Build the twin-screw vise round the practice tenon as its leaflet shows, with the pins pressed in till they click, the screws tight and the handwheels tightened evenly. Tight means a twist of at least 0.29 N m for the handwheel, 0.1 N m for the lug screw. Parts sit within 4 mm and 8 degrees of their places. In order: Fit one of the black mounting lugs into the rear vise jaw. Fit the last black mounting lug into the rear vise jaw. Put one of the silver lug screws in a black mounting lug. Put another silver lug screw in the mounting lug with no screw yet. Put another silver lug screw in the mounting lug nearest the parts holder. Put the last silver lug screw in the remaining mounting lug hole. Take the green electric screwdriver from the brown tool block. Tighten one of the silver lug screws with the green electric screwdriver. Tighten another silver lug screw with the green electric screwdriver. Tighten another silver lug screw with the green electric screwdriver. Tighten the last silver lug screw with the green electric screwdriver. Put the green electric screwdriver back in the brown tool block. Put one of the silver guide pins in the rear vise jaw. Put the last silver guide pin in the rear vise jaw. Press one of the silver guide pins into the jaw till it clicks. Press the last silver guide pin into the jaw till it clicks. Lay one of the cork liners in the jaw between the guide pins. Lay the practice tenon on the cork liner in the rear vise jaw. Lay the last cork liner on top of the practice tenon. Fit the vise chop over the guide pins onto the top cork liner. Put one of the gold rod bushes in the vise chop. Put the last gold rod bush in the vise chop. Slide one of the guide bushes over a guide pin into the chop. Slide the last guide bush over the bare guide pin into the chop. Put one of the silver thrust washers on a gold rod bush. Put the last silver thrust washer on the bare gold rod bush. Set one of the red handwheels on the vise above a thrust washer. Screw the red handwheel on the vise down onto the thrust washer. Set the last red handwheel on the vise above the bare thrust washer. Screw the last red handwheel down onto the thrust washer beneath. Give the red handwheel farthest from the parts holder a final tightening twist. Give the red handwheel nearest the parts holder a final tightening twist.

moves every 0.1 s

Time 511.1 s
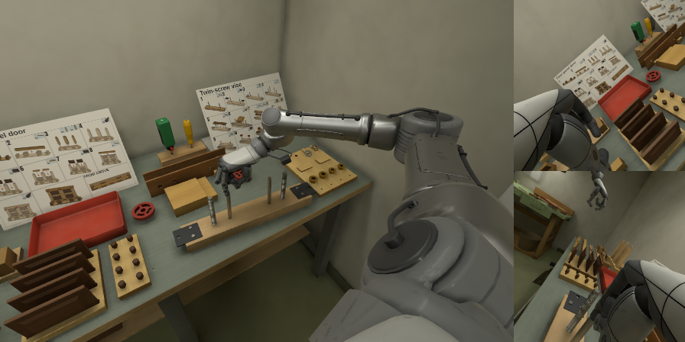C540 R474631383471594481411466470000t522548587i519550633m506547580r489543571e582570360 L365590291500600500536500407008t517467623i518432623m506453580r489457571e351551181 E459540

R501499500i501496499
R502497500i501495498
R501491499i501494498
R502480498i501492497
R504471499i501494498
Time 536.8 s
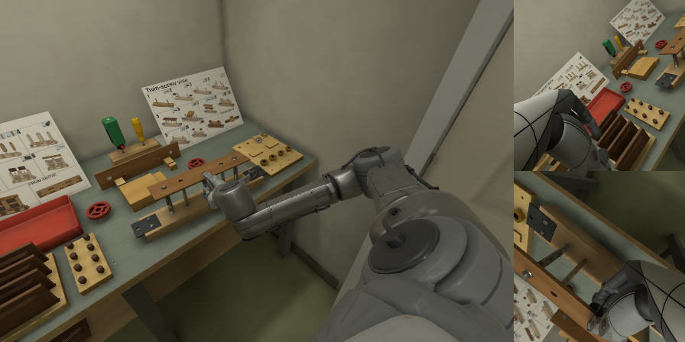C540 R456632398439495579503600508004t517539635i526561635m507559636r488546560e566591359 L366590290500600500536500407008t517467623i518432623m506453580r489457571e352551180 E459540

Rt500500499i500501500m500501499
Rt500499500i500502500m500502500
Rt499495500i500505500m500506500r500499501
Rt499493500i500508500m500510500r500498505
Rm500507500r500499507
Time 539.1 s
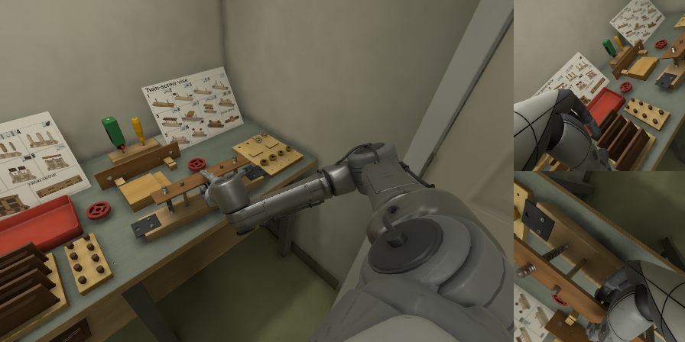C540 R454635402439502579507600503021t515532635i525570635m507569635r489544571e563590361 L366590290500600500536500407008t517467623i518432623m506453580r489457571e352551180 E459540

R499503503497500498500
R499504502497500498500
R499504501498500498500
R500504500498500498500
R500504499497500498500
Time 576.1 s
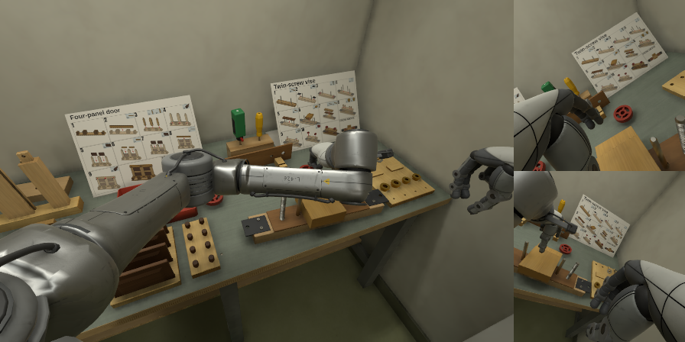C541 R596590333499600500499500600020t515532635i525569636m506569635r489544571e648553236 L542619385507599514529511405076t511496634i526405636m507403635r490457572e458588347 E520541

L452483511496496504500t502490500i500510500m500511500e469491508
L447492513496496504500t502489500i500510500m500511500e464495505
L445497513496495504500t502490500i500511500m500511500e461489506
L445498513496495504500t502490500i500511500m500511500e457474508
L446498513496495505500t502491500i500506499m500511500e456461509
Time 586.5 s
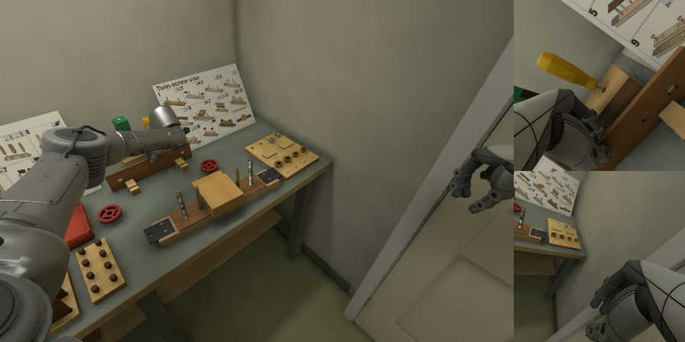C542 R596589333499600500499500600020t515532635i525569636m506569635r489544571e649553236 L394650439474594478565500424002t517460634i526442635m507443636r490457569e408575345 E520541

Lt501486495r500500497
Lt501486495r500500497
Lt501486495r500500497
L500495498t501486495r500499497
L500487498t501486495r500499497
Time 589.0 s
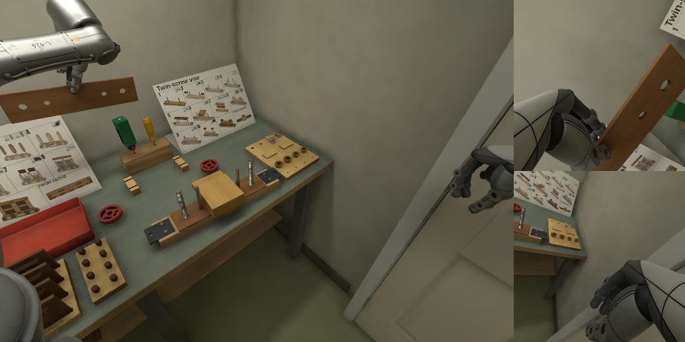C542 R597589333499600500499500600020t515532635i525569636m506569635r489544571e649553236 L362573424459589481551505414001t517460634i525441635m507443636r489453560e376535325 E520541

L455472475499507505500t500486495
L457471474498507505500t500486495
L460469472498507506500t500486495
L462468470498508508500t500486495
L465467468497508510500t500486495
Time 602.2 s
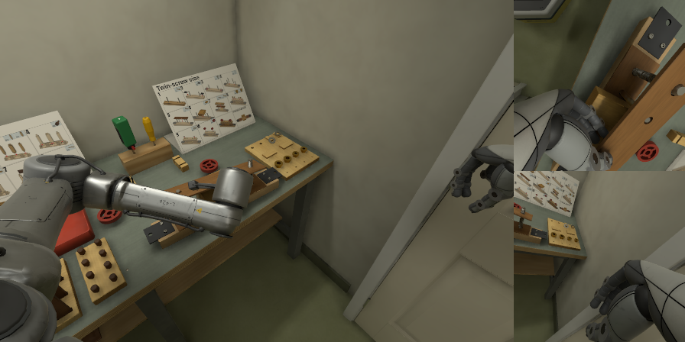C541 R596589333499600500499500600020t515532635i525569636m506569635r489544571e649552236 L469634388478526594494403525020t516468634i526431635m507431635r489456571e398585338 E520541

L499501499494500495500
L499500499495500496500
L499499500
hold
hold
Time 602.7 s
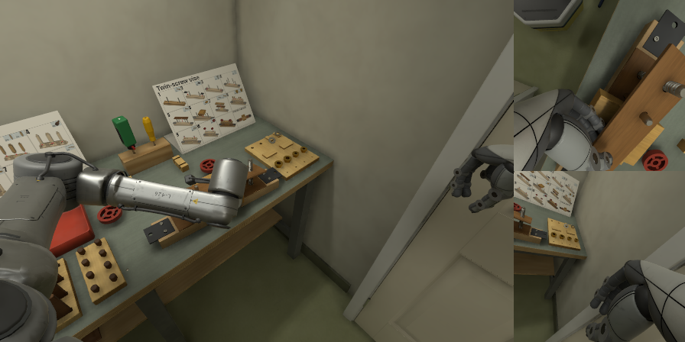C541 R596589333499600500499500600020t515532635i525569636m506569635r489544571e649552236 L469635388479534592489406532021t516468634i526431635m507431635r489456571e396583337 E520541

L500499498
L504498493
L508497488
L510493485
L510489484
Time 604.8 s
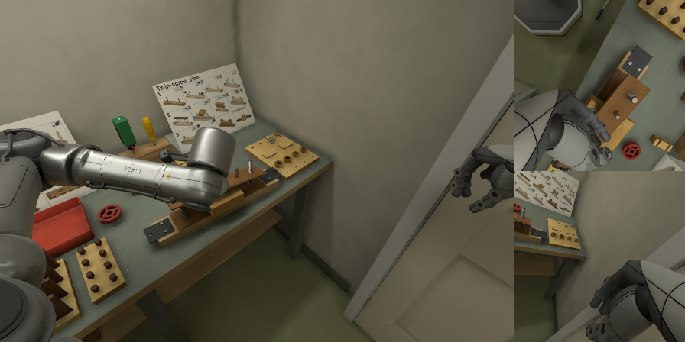C541 R596589333499600500499500600020t515532635i525569636m506569635r489544571e649552236 L458610379472534590490406532005t517461634i526440636m507439635r489456571e390571337 E520541

L448478505499494502500t501496500i500506500m500505500
L448478502499493502500t501496500m500505500
L448478499499492501500t501496500m500504500
L448477497499491500500t501496500
L448476494499489498500t500498499i499503499m500502499
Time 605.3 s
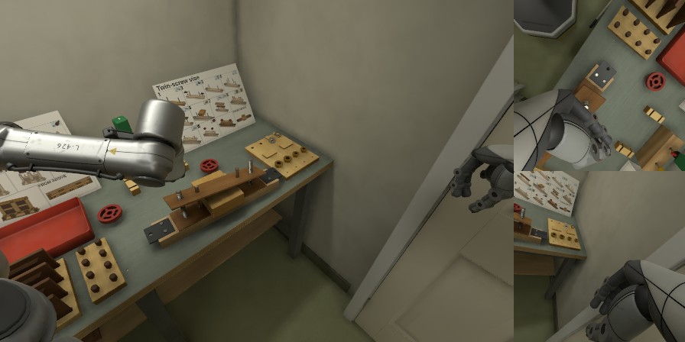C541 R597589333499600500499500600020t515532635i525569636m506569635r489544571e649552236 L431600380460535585486406532000t517456635i526444636m507445636r489456571e371553322 E520541

L449476491499488497500t501493497i499505498m499504498r500500498
L451477488498488495500t501488495i498507497m499507497r500500497
L453478486498487493500t500495499i499503499m500502499r500500497
L458479485499485491500t500497500i499502500r500500497
L465482485500485489500i499502499r500500497
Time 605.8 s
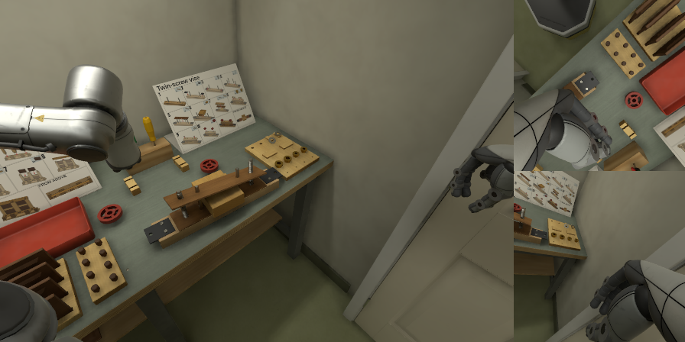C541 R597589333499600500499500600020t515532635i525569636m506569635r489544571e649553236 L407589373446542573468410529000t518455634i526445636m507446635r489456567e360529300 E520541

L475486489500485487500t500497499r500499497
L483491493500486486500t500497499m500501500r500499499
L491495498499487485500t500497499
L497498500499487485500t500497499
L502499503500487484500
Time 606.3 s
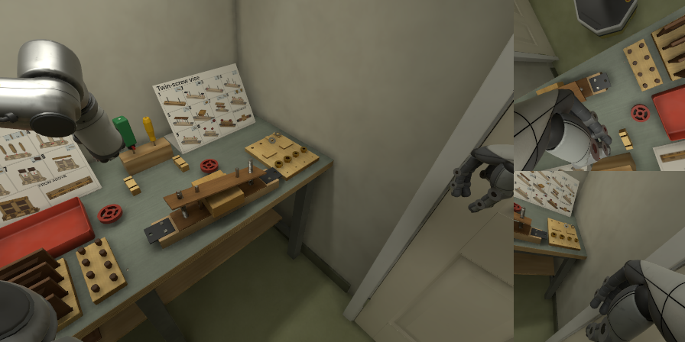C541 R597589333499600500499500600020t515532635i525569636m506569635r489544571e649553236 L401587371443557559441422518000t518455634i526445635m507446635r489455565e359517287 E520541

L506502506500488484500
L511505509499489484500
L517508512498489484500
L522510515497490484500
L525512516496490484500
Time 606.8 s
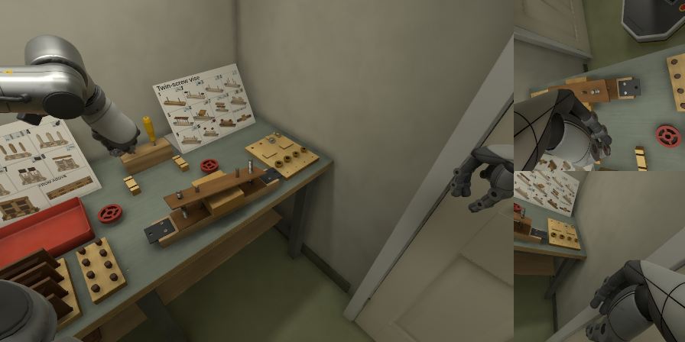C541 R597589333499600500499500600020t515532635i525569636m506569635r489544571e649553236 L409591377451574546419442506000t518455634i526445635m507446635r489455565e359520291 E520541

L529514516496490483500
L531516516496490483500
L535518516495491484500e507524530
L538520516493491484500
L541521515493491484500
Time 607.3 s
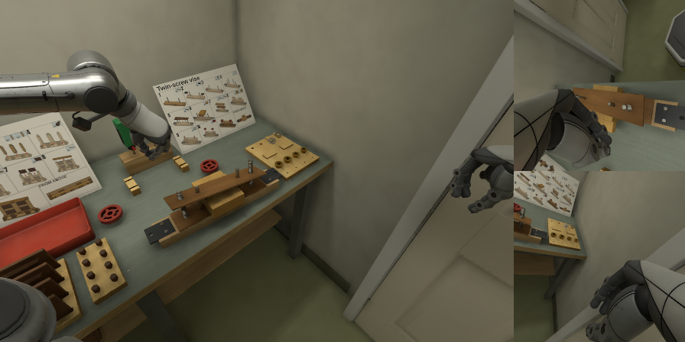C541 R597589333500600500499500600020t515532635i525569636m506569635r489544571e649553236 L427602385468590529405468495000t518455634i526445635m507446635r489455565e362533306 E520541

L542523513492491484500
L544523510491492485500
L545524508491492486500
L543523505491493487500
L540521504491494489500
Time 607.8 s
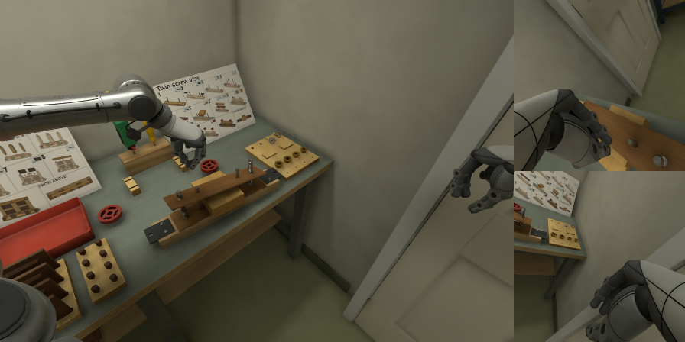C541 R597589333499600500499500600020t515532635i525569636m506569635r489544571e649553236 L450614389488599510402490485000t518455634i526445635m507446635r489455565e369548320 E520541

L534518502492495490500
L529516501494495492500
L522512501496496493500
L516508500497497495500
L509504500
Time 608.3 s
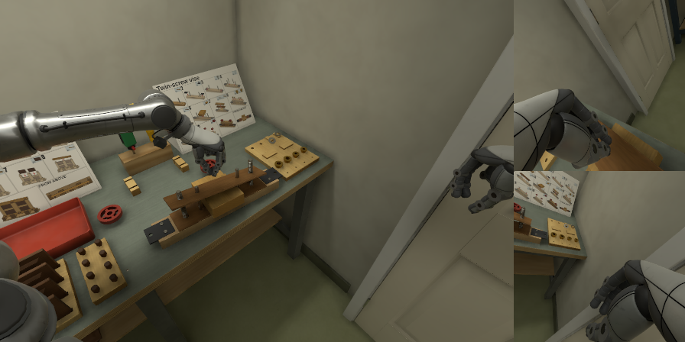C541 R596589333499600500499500600020t515532635i525569636m506569635r489544571e649553236 L463621390500600500402500478000t518455634i526445635m507446635r489455565e375558326 E520541

hold
hold
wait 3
L500506498
L500514498
L500520498
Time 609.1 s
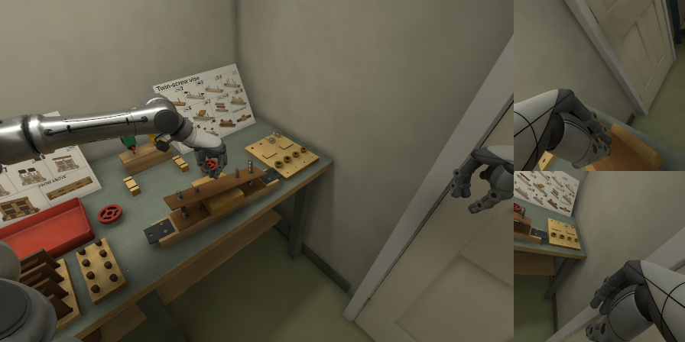C541 R596589333499600500499500600020t515532635i525569636m506569635r489544571e649553236 L463624390500600500402500478000t518455634i526445635m507446635r489455565e376560327 E520541

L499521499e503509502
L500519499
L500514499
L500508498
hold
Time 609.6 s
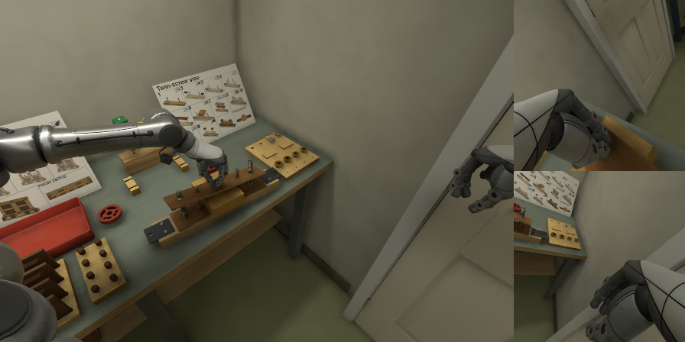C541 R596589333499600500499500600020t515532635i525569636m506569635r489544571e649553236 L463633390500600500402500478000t518455634i526445635m507446635r489455565e376563327 E520541

hold
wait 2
L500501499
L500504499
L500506499
L500505499
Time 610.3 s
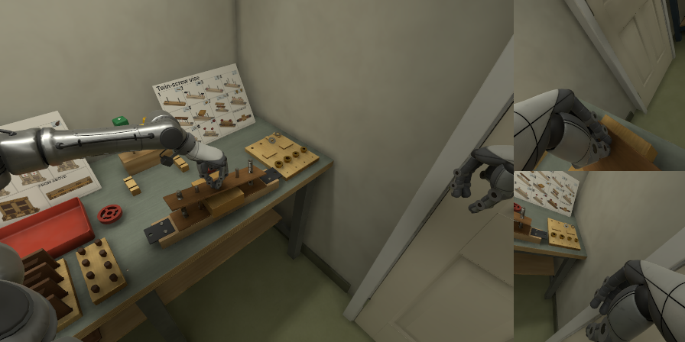C541 R596589333499600500499500600020t515532635i525569636m506569635r489544571e649553236 L463635390500600500402500478000t518455634i526445635m507446635r489455565e377564327 E520541

L500505499
L500505499
L500506499t500497499
L500505499
L500505499
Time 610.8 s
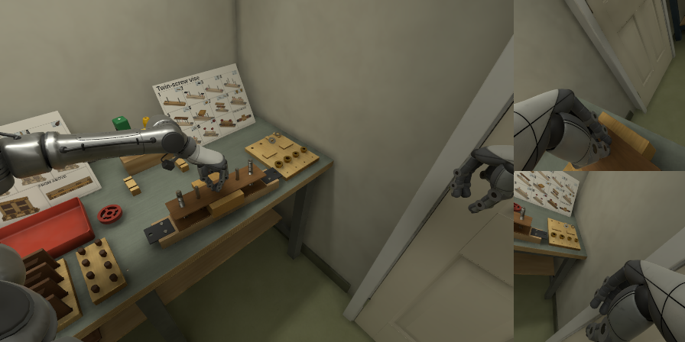C541 R596589333499600500499500600020t515532635i525569636m506569635r489544571e649553236 L463638390500600500402500478000t518455634i526445635m507446635r489455565e377566327 E520541

L500505499
L500505498
L500505498
L500503499
hold
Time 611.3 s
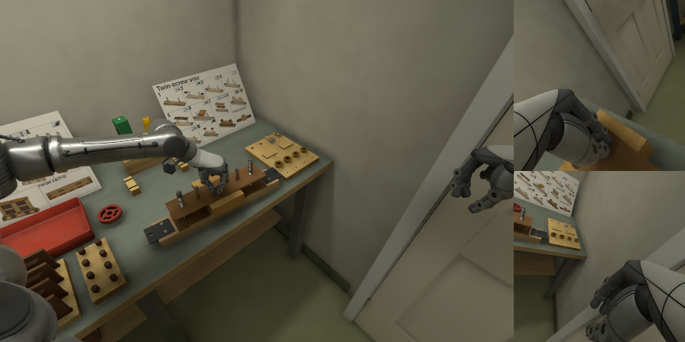C541 R596589333499600500499500600020t515532635i525569636m506569635r489544571e649553236 L463641390500600500402500478000t518455634i526445635m507446635r489455565e377568327 E520541

hold
Lt501492497i499505498m499503498
L500498499t501487495i498507497m499506497r500499498
L500490499t501487495m499506497r500499497
L500481499t501488495i498507497
L499473499t501488495r500499497
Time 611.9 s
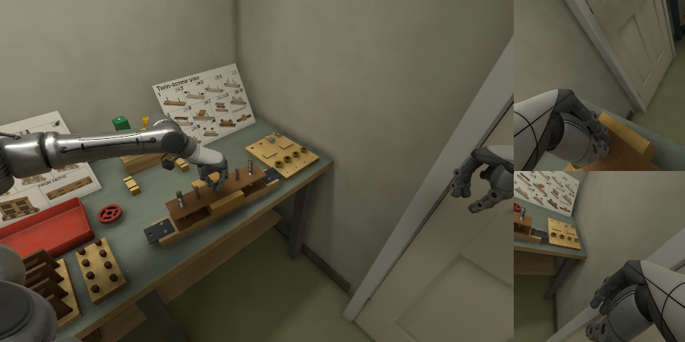C542 R596589333499600500499500600020t515532635i525569636m506569635r489544571e649553236 L463637390500600500402500478000t518454633i526445635m506448634r489454563e377566327 E520541

L500469498t501488496
L500467498t501488496
L500467499t501488496
L502465500t500496499i499504499m500501500r500499498
L502465501499498500500t500499499i499503499m500499500r500500501e502485503
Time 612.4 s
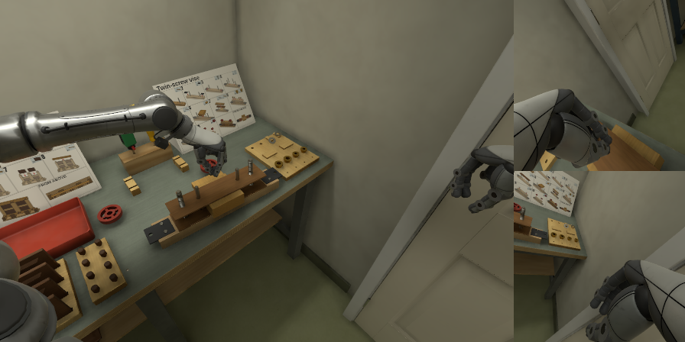C541 R596589333499600500499500600020t515532635i525569636m506569635r489544571e649553236 L464619390500600500402500478000t518454634i526445636m506447635r489453560e375558327 E520541

L503476502499492500500t500499499i499502499r500501502e500487501
L504488503500486500500i499502499r500502504
L505497503500482500500
L506498504500482499500m500501500r500501502
L506500503501484499500r500500502
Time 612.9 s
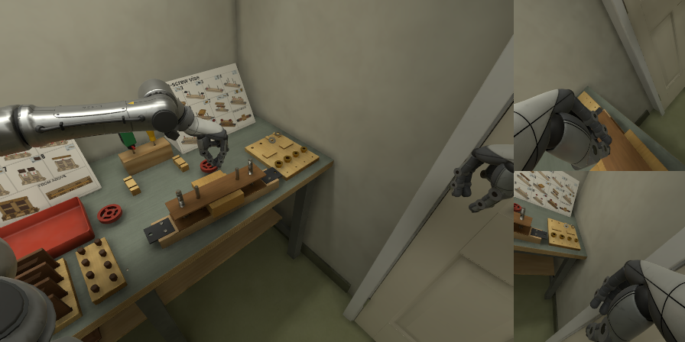C541 R596589333499600500499500600020t515532635i525569636m506569635r489544571e649552236 L466614392500600499411500454000t518455634i526444635m506447635r489455564e375554327 E520541

L505502503501486500500
L504507502501490500500r500500501
L503512501500493500500
L502515500i499503499
L501514499
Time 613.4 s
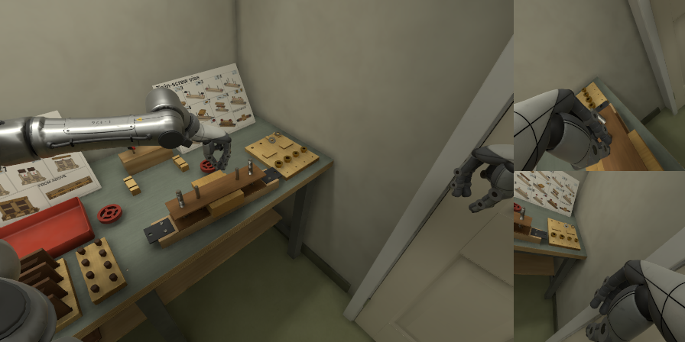C541 R596589333499600500499500600020t515532635i525569636m506569635r489544571e649552236 L468620393500600499419500442000t518455634i526445635m506447635r489455565e376558327 E520541

L500508499
hold
hold
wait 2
L500506499
L500512499
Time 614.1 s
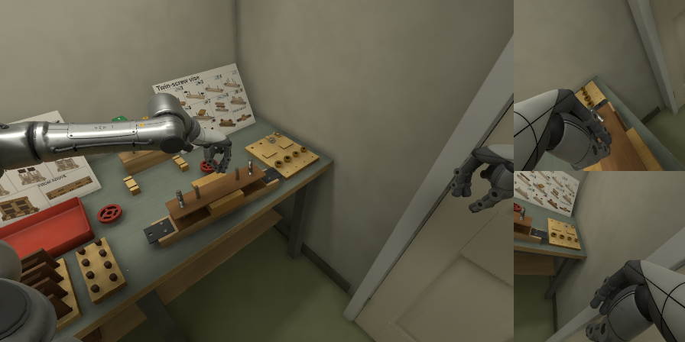C541 R596589333499600500499500600020t515532635i525569636m506569635r489544571e649552236 L468623393500600500418500442000t518455634i526445635m506447635r489455565e376560327 E520541

L500517499
L500518499
L500519498
L499517499
L499515499
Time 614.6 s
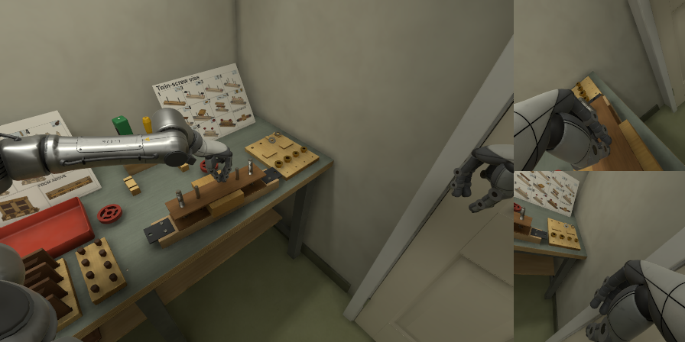C541 R596589333499600500499500600020t515532635i525569636m506569635r489544571e649552236 L467632393500600500418500442000t518455634i526445635m506447635r489455565e377565327 E520541

L500512498
L501507498
hold
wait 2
L499500499
L499502499
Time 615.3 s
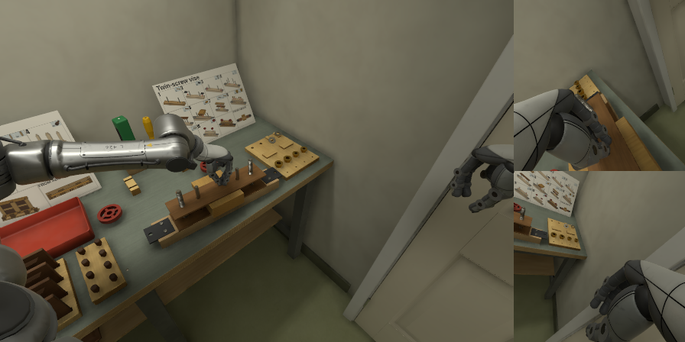C541 R596589333499600500499500600020t515532635i525569636m506569635r489544571e649552236 L468635393500600500418500442000t518455634i526445635m506447635r489455565e377568327 E520541

L500505499
L500506499
L500505499
L500504499
L500505499
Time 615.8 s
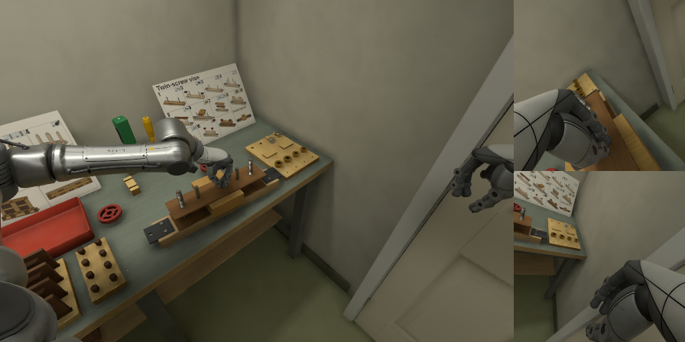C541 R596589333499600500499500600020t515532635i525569636m506569635r489544571e649552236 L468638393500600500418500442000t518455634i526445635m506447635r489455565e377569327 E520541

L500505499
L500505499
L500503499
hold
hold
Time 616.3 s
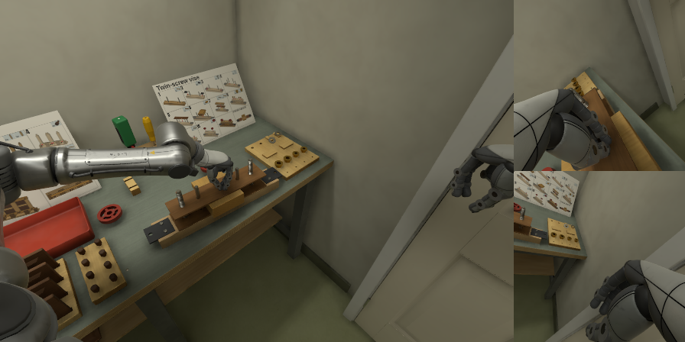C541 R596589333499600500499500600020t515532635i525569636m506569635r489544571e649552236 L468640393500600500418500442000t518455634i526445635m506447635r489455565e378571327 E520541

L500491498
L500482498
L500474499501500500500
L500471499
L500469499e500480503
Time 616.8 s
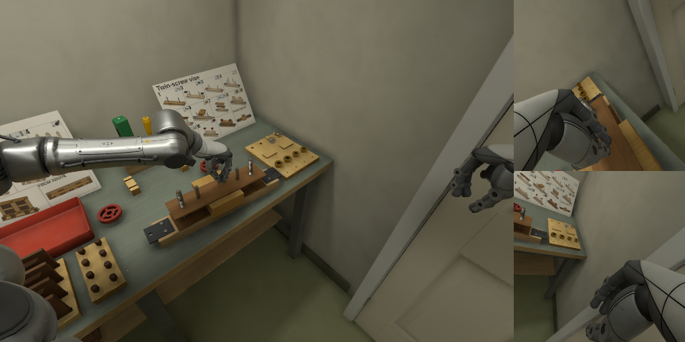C541 R596589333499600500499500600020t515532635i525569636m506569635r489544571e649552236 L468630393500600501418500442000t518455634i526445635m506447635r489455565e376566327 E520541

L500468499
L500467499
L501466497
L507463491500497500500
L514461482500494500500
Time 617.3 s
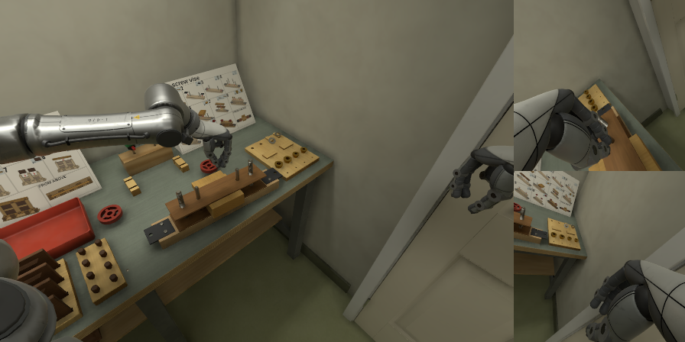C541 R596589333499600500499500600020t515532635i525569636m506569635r489544571e649553236 L469614391500600501420501440000t518455634i526445635m506447635r489455565e375557327 E520541

L519461475499491500500
L521462473499490500500
L520466474500490500500
L519470476500491500500
L516474479500493500500
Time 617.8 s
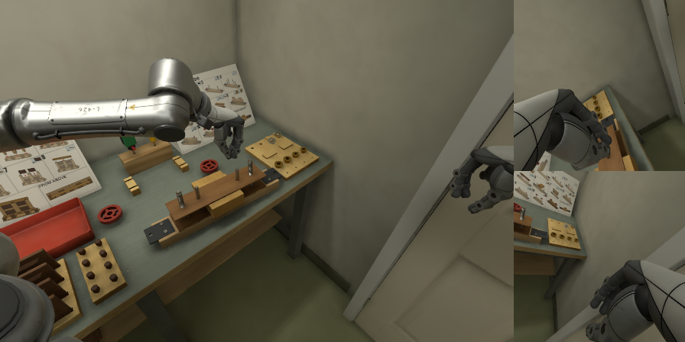C541 R596589333499600500499500600020t515532635i525569636m506569635r489544571e649553236 L479596379500600500431501427000t518455634i526445635m506447635r489455565e377552329 E520541

L513479482499494501500
L510482486499496500500
L508486489500497500500
L504492493500498500500
hold
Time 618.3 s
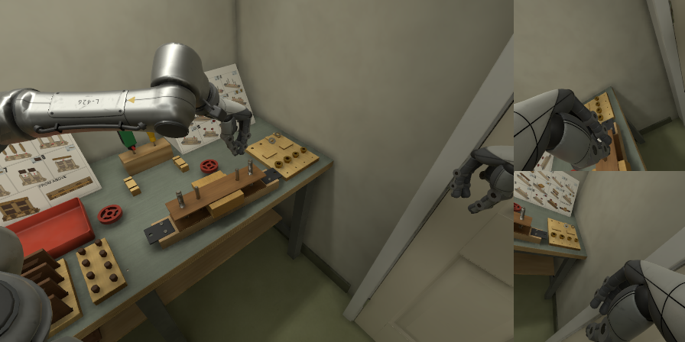C541 R596589333499600500499500600020t515532635i525569636m506569635r489544571e649553236 L483590374500600500436500423000t518455634i526445635m506447635r489455565e380550332 E520541

L500499499
hold
E502499
E516492
E539482
E557473
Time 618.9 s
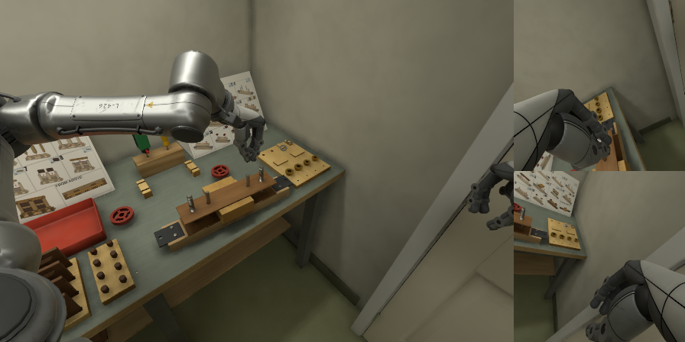C539 R604590324499600500507500600020t515532635i525569636m506569635r489544571e649553223 L495590374500600500430500429000t518455634i526445635m506447635r489455565e389550341 E525539

E557473
hold
hold
hold
hold
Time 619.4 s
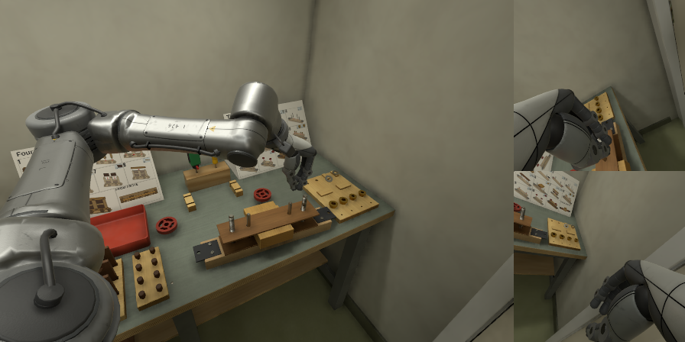C535 R618592304499600500524500597020t515532635i525569636m506569635r489544571e645555197 L519592371500600500419500441000t518455634i526445635m506447635r489455565e409552356 E534534

hold
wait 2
B499501501
B497505506
B494512513
B490521522
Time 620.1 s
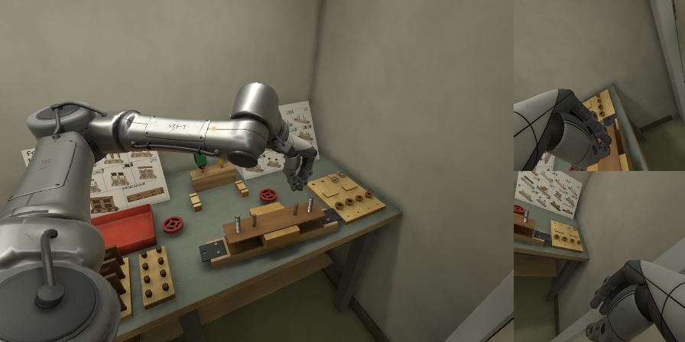C535 R618592304499600500524500597020t515532635i525569636m506569635r489544571e645555196 L518592371499600500419500441000t518455634i526445635m506447635r489455565e409552357 E534534

B485529531
B481535539
B477541546
B474547552
B470553558
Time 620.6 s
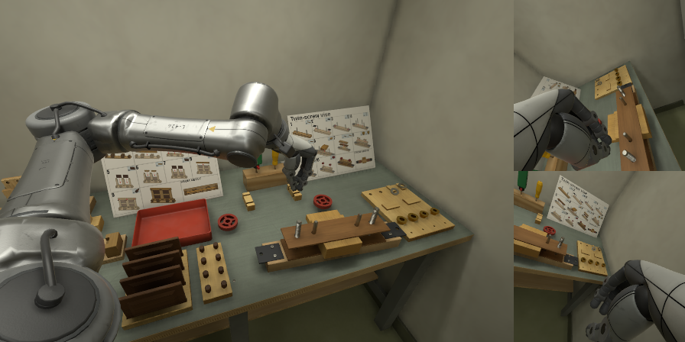C535 R618592304499600500524500597020t515532635i525569636m506569635r489544571e645555197 L519592371500600500419500441000t518455634i526445635m506447635r489455565e408552356 E534534

B468557563
B465560568
B464563571
B462565573
B462565573
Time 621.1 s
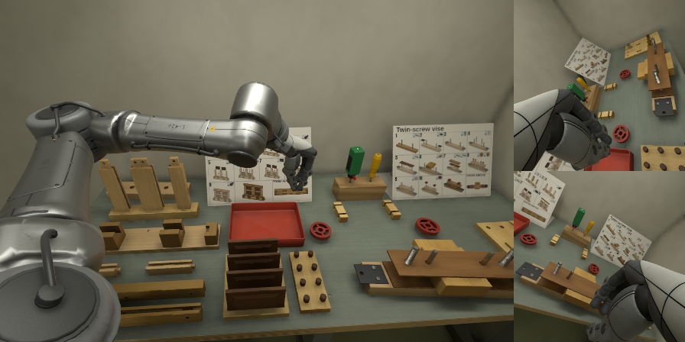C535 R618592304499600500524501597020t515532635i525569636m506569635r489544571e648555192 L519592371500600500419500441000t518455634i526445635m506447635r489455565e416552357 E534534

B462565573
B463564572
B464562570
B466559567
B468556563
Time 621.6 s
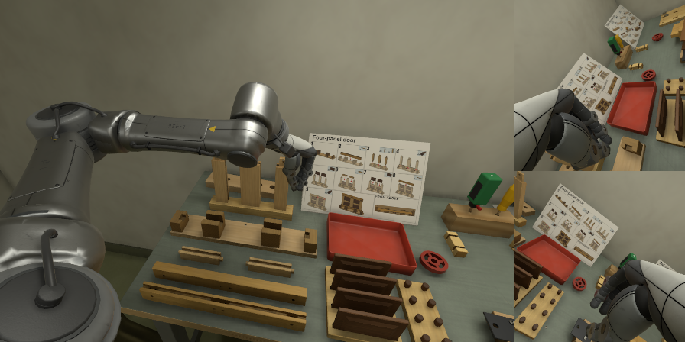C535 R618592304499600500524501597020t515532635i525569636m506569635r489544571e649555192 L519592371500600500419500441000t518455634i526445635m506447635r489455565e416552357 E534534

B471552558
B474546552
B478540544
B482533537
B486527529
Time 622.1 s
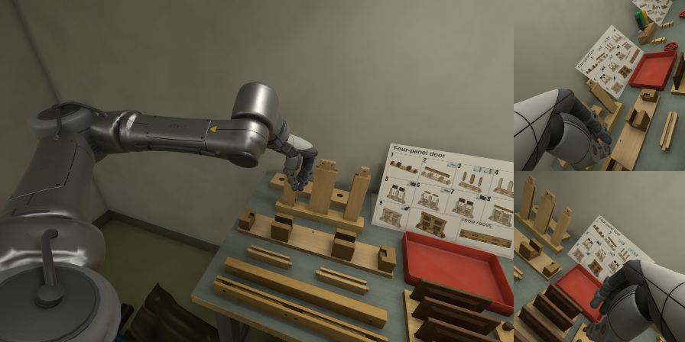C535 R619591304500600500524500597020t515532635i525569636m506569635r489544571e648555195 L520592371500600500419500441000t518455634i526445635m506447635r489455565e413552357 E534534

B490519521
B494512512
hold
hold
hold
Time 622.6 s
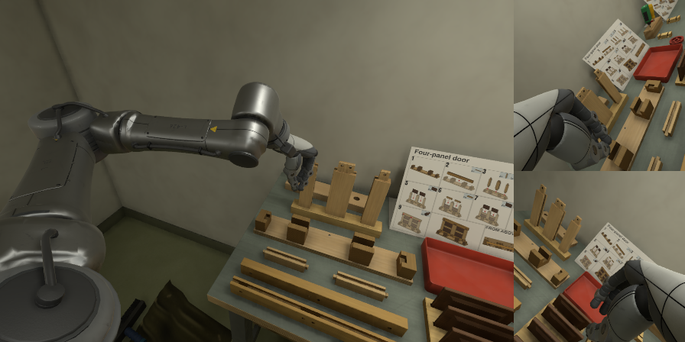C535 R619592304499600500524500597020t515532635i525569636m506569635r489544571e645555197 L519592371500600500419500441000t518455634i526445635m506447635r489455565e409552357 E534534

hold
hold
hold
hold
hold
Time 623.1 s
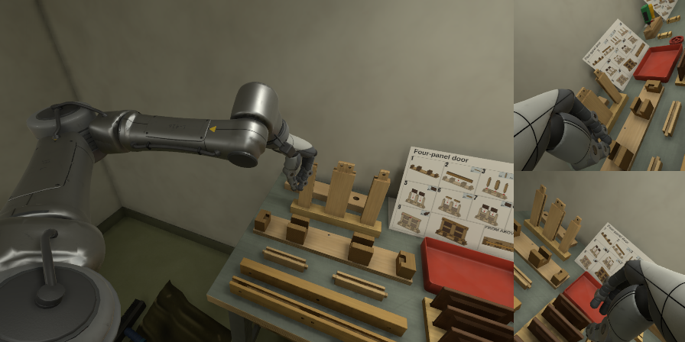C535 R618592304499600500524500597020t515532635i525569636m506569635r489544571e646555197 L519592371500600500419500441000t518455634i526445635m506447635r489455565e409552356 E534534

hold
hold
E501501
E508515
E521542
E537574
